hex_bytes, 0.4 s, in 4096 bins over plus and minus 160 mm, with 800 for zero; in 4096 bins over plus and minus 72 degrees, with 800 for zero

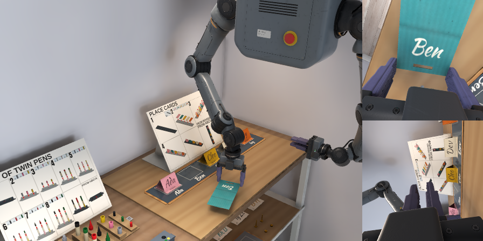R 514 821 1568, -76 0 65, 0 100 0, 16. L 222 943 1436, 0 100 0, -93 0 36, 90. Base. Camera 1004, 0 42 91, 100 -1 0

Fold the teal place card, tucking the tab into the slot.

800800800800800800D506958BB4F37FF80458B147800800800
